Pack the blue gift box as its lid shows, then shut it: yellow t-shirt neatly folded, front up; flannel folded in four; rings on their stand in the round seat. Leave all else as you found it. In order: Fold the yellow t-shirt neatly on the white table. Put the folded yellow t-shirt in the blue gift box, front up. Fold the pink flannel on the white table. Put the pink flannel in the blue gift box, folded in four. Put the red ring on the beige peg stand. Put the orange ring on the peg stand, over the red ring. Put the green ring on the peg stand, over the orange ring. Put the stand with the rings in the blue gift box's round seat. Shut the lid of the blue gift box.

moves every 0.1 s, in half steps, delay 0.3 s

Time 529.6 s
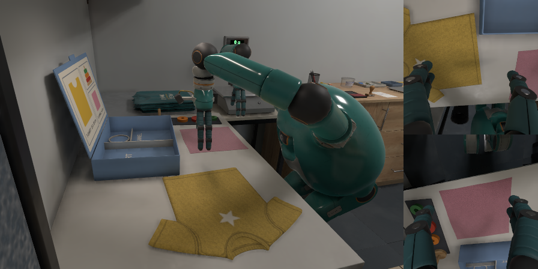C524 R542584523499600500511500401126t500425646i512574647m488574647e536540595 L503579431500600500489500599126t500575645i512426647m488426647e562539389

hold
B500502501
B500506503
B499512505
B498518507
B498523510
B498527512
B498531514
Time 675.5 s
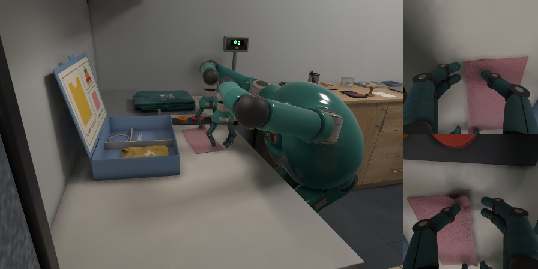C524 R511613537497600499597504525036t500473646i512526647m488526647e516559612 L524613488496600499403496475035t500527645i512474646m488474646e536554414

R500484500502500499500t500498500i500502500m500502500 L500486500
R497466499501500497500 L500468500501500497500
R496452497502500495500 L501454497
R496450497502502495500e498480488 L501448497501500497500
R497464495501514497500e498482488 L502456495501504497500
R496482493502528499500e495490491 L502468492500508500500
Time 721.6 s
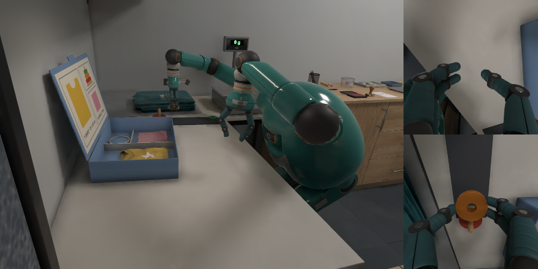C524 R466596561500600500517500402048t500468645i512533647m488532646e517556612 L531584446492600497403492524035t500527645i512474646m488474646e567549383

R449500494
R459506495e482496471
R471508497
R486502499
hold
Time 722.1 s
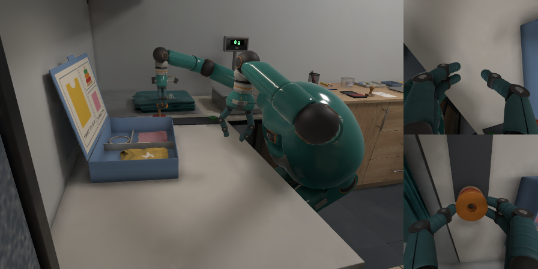C524 R454595560501600500517500402048t500468645i512533647m488532646e511556604 L531584446492600497403492524035t500527645i512474646m488474646e567549383

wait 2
R500502500
R500508500
R498510501
R498510501
R500512500
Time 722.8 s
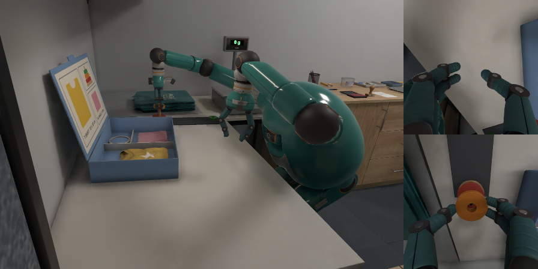C524 R451596560500600500517500402048t500468645i512533647m488532646e509556602 L531584446492600497403492524035t500527645i512474646m488474646e567549383

R501512502
R501512502
R500512500
R500510500
R500510500
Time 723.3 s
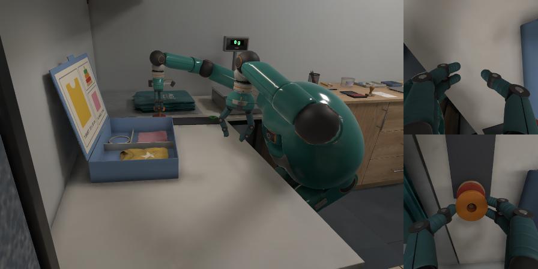C524 R451599560500600500517500402048t500468645i512533647m488532646e509557602 L531584446492600497403492524035t500527645i512474646m488474646e567549383

R500512500
R500512500
R500512500t500513497i500487497
R500510500
R500510500
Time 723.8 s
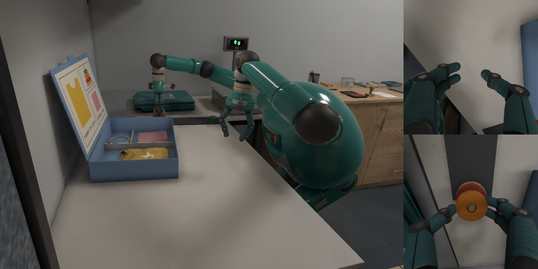C524 R451602560500600500517500402048t500468645i512533647m488532646e509559603 L531584446492600497403492524035t500527645i512474646m488474646e567549383

R500512500
R500512500
R500510500
R500510500
R500512500
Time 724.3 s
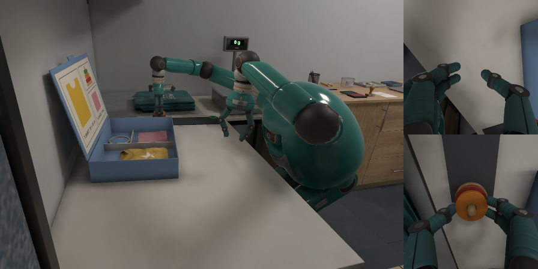C524 R451605560500600500517500402048t500468645i512533646m488532646e509560603 L531584446492600497403492524035t500527645i512474646m488474646e567549383

R500510500
R500500500
hold
hold
hold
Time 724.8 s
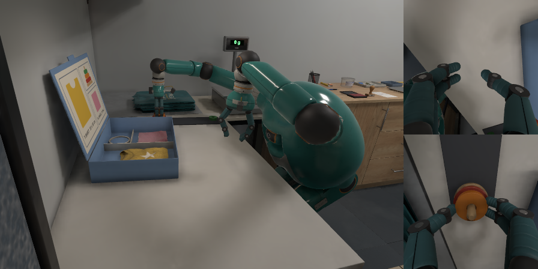C524 R451607560500600500517500402047t500467645i512532646m488531646e509560604 L531584446491600497403492524035t500527645i512474646m488474646e567549383

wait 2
Rt500510498i500491498m500493499
Rt500503500i500497500m500498500
Rt500499500i500501500m500501500
Rt500498500i500502500m500502500
Rt500497500i500503500m500503500
Rt500496500i500504500m500504500
Rt500494500i500506500m500506500
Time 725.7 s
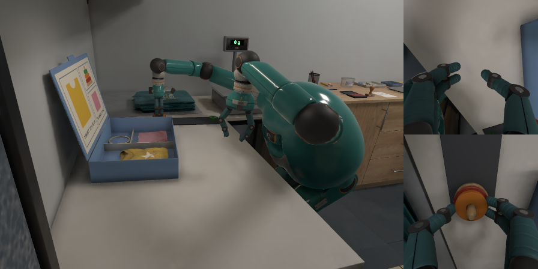C524 R451607560500600500517500402052t500465645i512534646m488533646e509560604 L531584446492600497403492524035t500527645i512474646m488474646e567549383

hold
Rm500504500
hold
hold
hold
hold
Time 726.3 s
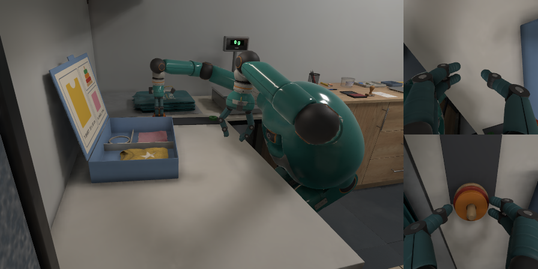C524 R451607560500600500517500402064t500459645i512540646m488540646e509560604 L531584446492600497403492524035t500527645i512474646m488474646e567549383

hold
R510490501498500501500
R520480503
R538478507
R555486509
R566494512
R570496512
R570498512
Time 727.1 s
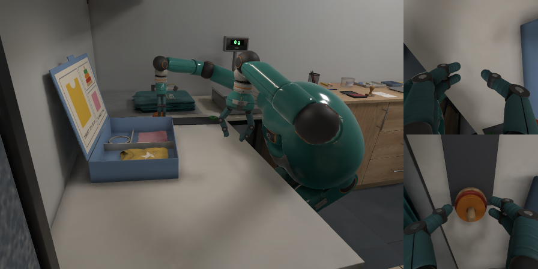C524 R455604560499600499517499402064t500459645i512540646m488540646e512559607 L531584446492600497403492524035t500527645i512474646m488474646e567549383

R568500513
R567502511
R567502511
R566502512
R567502514
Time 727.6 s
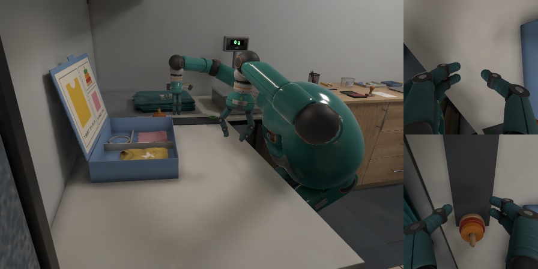C524 R475603564499600500517500402064t500459645i512540646m488540646e524558621 L531584446492600497403492524035t500527645i512474646m488474646e567549383

R567502514
R566502512
R567504511
R567504511
R570506512
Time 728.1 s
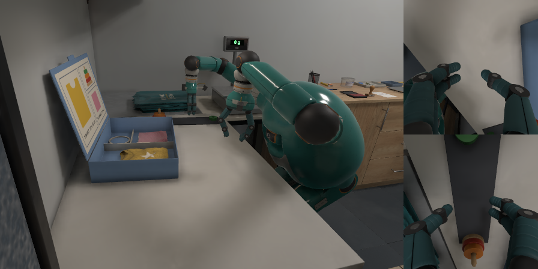C524 R492603567499600500517500402064t500459645i512540646m488540646e534557628 L531584446492600497403492524035t500527645i512474646m488474646e567549383

R568508513
R566510512e550504521
R558514510
R541516508
R523518506
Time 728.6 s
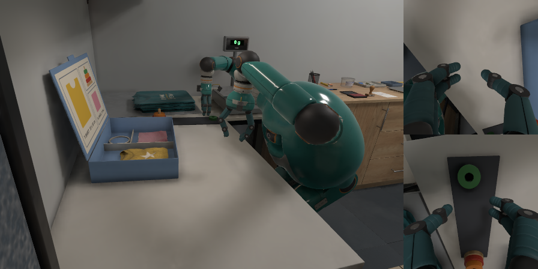C524 R511605570499600500517500402064t500459645i512540646m488540646e548555634 L531584446492600497403492524035t500527645i512474646m488474646e567549383

R513516502e521482500
Re514478497
R502502499
hold
hold
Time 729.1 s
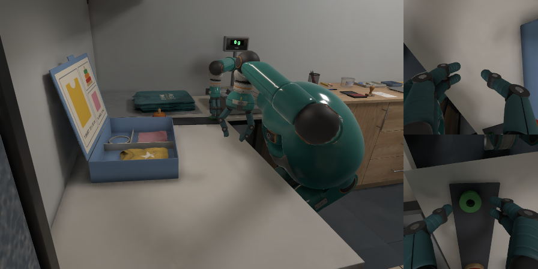C524 R520609572499600500517500402064t500459645i512540646m488540646e557555637 L531584446492600497403492524035t500527645i512474646m488474646e567549383

R500504500t500505500i500495500m500495500
R500506500e505490497
R498508501499500498500t500505500i500495500m500495500e507484496
R498510501i500498500m500498500e506484494
R498512501t500507499i500495500m500495500e506484494
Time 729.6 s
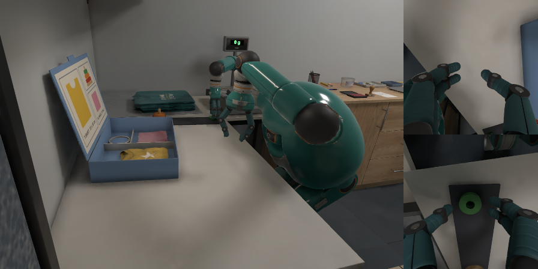C524 R521610572499600500518500402060t500461645i512538646m488538646e557554637 L531584446492600497403492524035t500527645i512474646m488474646e567549383

R500512500t500502500i500498500m500498500e506484494
R500508500t500499500m500500501e504486495
R500506500i500501500m500501500e503490496
Re503494496
R500502500
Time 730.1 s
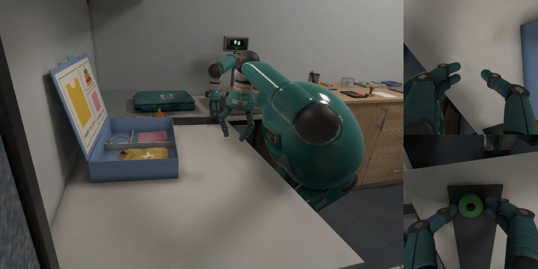C524 R520613572500600500518500402049t500467645i512533646m488533646e559549635 L531584446492600497403492524035t500527645i512474646m488474646e567549383

hold
hold
Rt500504500i500496500m500496500
Rt500512500i500488500m500488500
hold
Rt500501500i500499500m500499500
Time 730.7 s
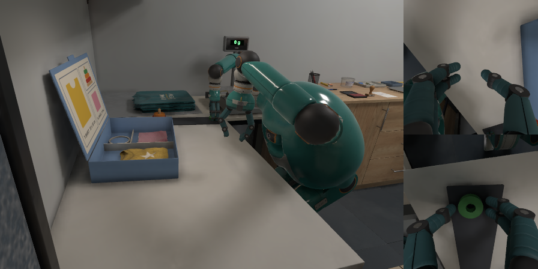C524 R520613572500600500518500402052t500465645i512534646m488534646e559548635 L531584446492600497403492524035t500527645i512474646m488474646e567549383

Rt500505498i500497499m500497499
Rt500510497i500493498m500494498
Rt500513496i500490497m500491497
hold
Rt500512497i500490498m500490498
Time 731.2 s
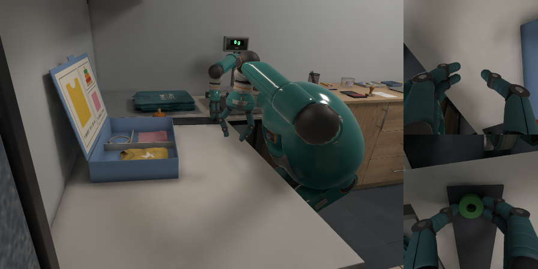C524 R520613572500600500518500402038t500472645i512527647m488527647e559548635 L531584446492600497403492524035t500527645i512474646m488474646e567549383

hold
hold
hold
R497484499
R493468499
R483458498
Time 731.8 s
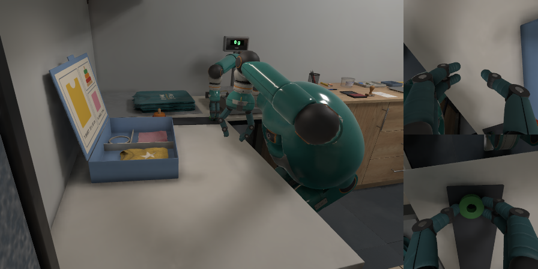C524 R520613572500600500518500402035t500474645i512526646m488525646e559548635 L531584446492600497403492524035t500527645i512474646m488474646e567549383

R470456496
R452462492502500499500
R438468490
R429476486
R424480486
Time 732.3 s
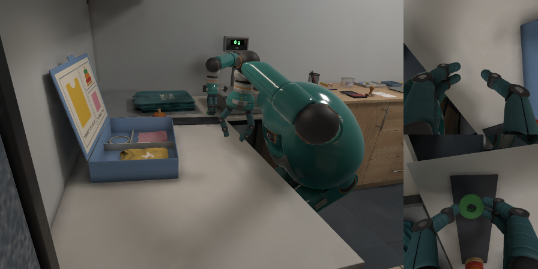C524 R515604571500600500518500402035t500474645i512526646m488525646e556549635 L531584446491600497403492524035t500527645i512474646m488474646e567549383

R426484485
R429486486
R430488488
R432490487e448520467
R431492485
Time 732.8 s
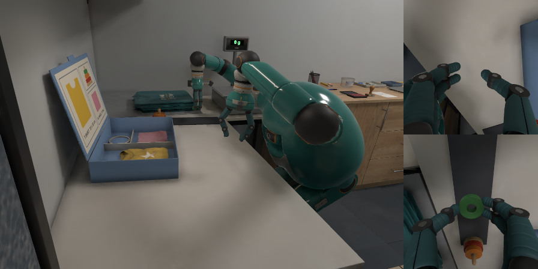C524 R494597567501600500517500402035t500474645i512526646m488525646e532561627 L531584446491600497403492524035t500527645i512474646m488474646e567549383

R431492485
R432494487e458508459
R430496488e465494460
R430496488e469484460
R430496488e471484459
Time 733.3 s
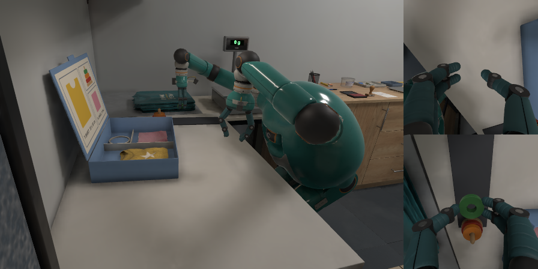C524 R475595564501600500517500402035t500474645i512526646m488525646e518566617 L531584446492600497403492524035t500527645i512474646m488474646e567549383

R430500488e469488455
R433504489e472492456
R445504491e477490462
R460504494502500504500e486492474
R480502497
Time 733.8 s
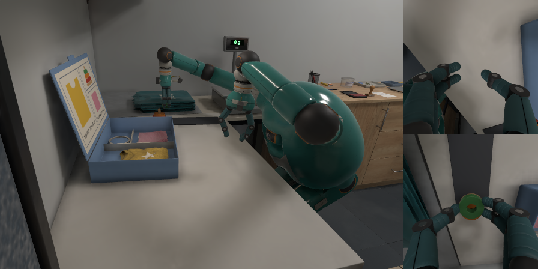C524 R458595561502600500517499402035t500474645i512526646m488525646e511563607 L531584446492600497403492524035t500527645i512474646m488474646e567549383

hold
hold
R500500500
hold
R502504499
R502510499498500501500
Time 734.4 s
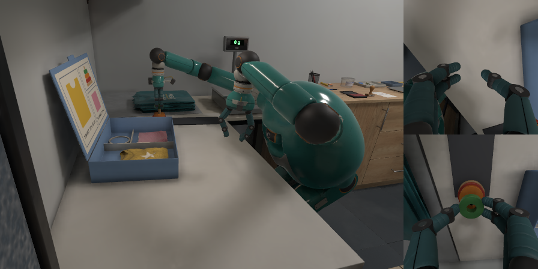C524 R451595560500600500517500402035t500474645i512526646m488525646e507561601 L531584446492600497403492524035t500527645i512474646m488474646e567549383

R502512499
R501510502
R500510500
R500510500
R500510500
R500510500
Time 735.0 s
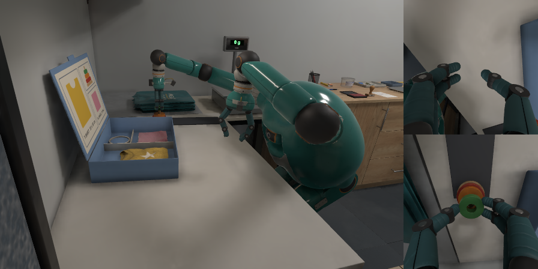C524 R451598560500600500517500402035t500474645i512526646m488525646e508563602 L531584446492600497403492524035t500527645i512474646m488474646e567549383

R500510500
R500510500
R500510500
R500510500
R500512500
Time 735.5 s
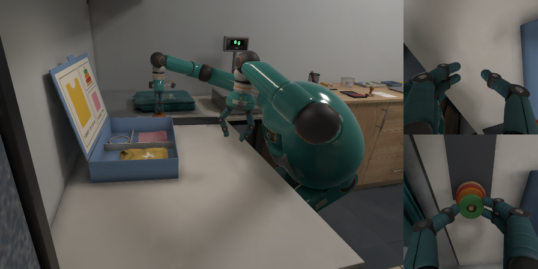C524 R451600560500600500517500402035t500474645i512526646m488525646e508563603 L531584446492600497403492524035t500527645i512474646m488474646e567549383

R500512500
R500510500
R500510500
R500500500
hold
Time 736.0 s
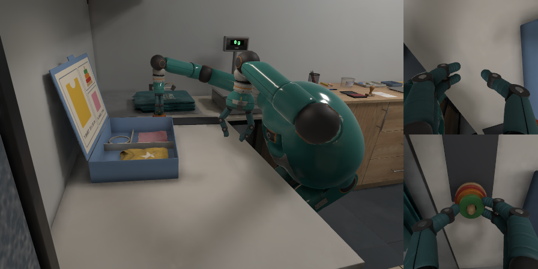C524 R451603560500600500517500402035t500474645i512526646m488525646e508565604 L531584446492600497403492524035t500527645i512474646m488474646e567549383

hold
hold
hold
hold
Rt500507498i500494499m500495499
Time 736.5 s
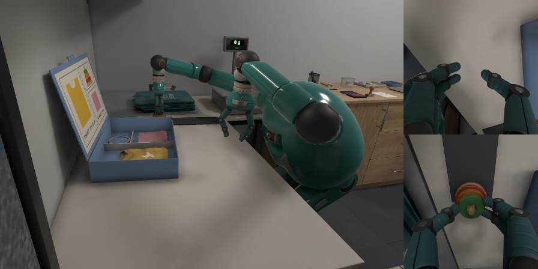C524 R451603560500600500517500402035t500473645i512526646m488525646e508565604 L531584446492600497403492524035t500527645i512474646m488474646e567549383

Rt500501500i500499500m500499500
Rt500499500i500501500m500501500
Rt500498500i500503500m500503500
Rt500497500i500504500m500504500
Rt500497500
Rm500503500
Rt500498500i500501500
Ri500501500
Rm500501500
hold
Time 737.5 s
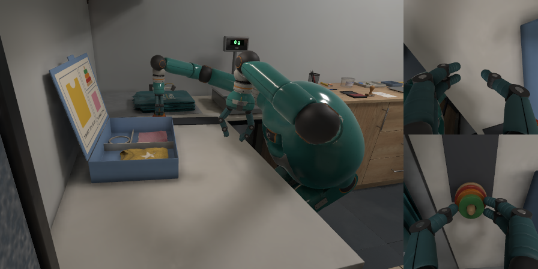C524 R451603560500600500517500402046t500468645i512531647m488531647e508565604 L531584446492600497403492524035t500527645i512474646m488474646e567549383

hold
R501490502
R499482503
R499478503499500498500
R498480501
R500488500
R500496500
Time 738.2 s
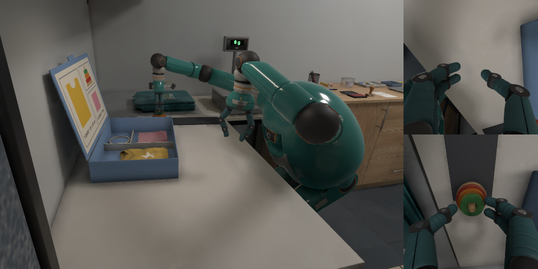C524 R451601560500600500517500402046t500468645i512531647m488531647e508564603 L531584446492600497403492524035t500527645i512474646m488474646e567549383

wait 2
R499500503 L498500501
R501500506 L497500504 B500500502
R502500512502502499500 L497500506500502500500 B500501504
R505500518 L495500512500504500500 B500501507
R506500524500504500500 L491500514500504500500 B501501509
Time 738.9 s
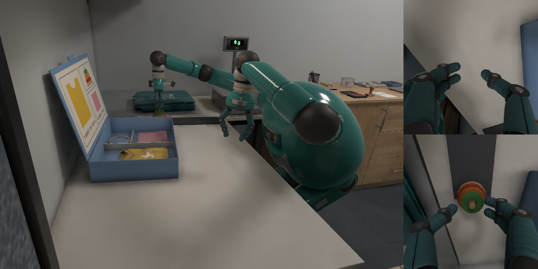C524 R451599561500600499518499402046t500468645i512531647m488531647e508563603 L531584446492600497403492523035t500527645i512474646m488474646e567549384

R507500530500504500500 L489500517500504500500 B501502511
R508502536500506500500 L488500520500504500500 B501502513
R512500539500506500500 L487500523500506500500 B501503515
R513500545500506500500 L486500528500508500500 B501503516
R512500548500506500500 L484500529500508500500 B501503518
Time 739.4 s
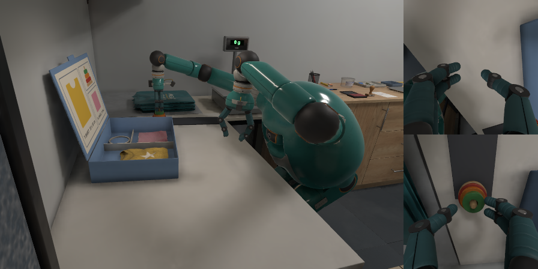C524 R451599561501600500517500402046t500468645i512531647m488531647e507563603 L531584446492600497403493523035t500527645i512474646m488474646e567549384

R513500550500508500500 L484500529500508500500 B501503519
R515500553500510500500 L483500532500508500500 B501503520
R515500558500510500500 L482500535500508500500 B501504522
R517500561500508500500 L481500536501508502500 B501504523
R517500561500508500500 L479500536501508502500 B501504523
